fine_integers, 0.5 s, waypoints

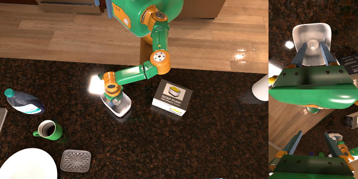R 228 12 1258, 0 0 -100, 0 100 0, 80. L 397 268 965, 0 2 -100, -99 -11 0, 50. Camera 534 564 1842, -26 -30 -92, -76 65 0
22780,1243,125767,7,-31409,-16,8000,39700,26820,96456,-23290,20875,199,4997

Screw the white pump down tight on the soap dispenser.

22809,1238,125762,7,-31417,-32,8000,39713,26805,96413,-23315,20892,201,2987
